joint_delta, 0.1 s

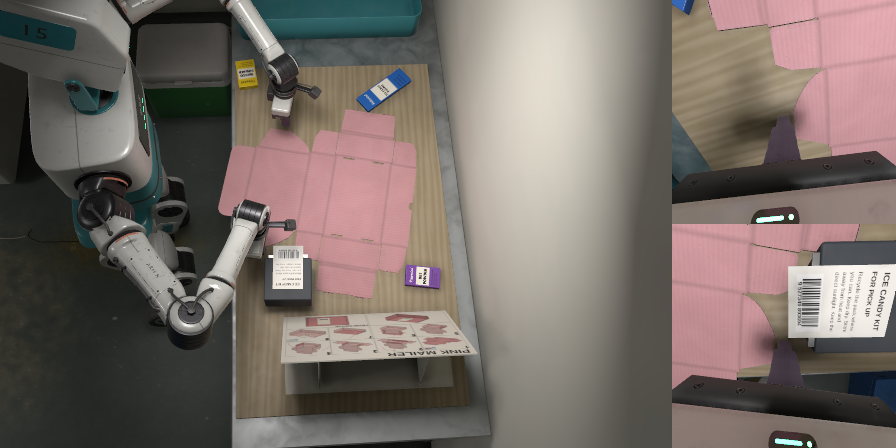R joints 107 64 -124 127 -96 70 82, 350 -273 34, 0 0 -100, -34 -94 0, 0. L joints 99 21 -116 88 -80 69 43, 484 94 35, -1 0 -100, -35 -94 0, 0. Torso joints 398. Base. Camera 380 -797 1616, 11 33 -94, 98 -20 4

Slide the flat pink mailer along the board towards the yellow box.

R484495495493487488502500 L490500495500489487507500 B500500500
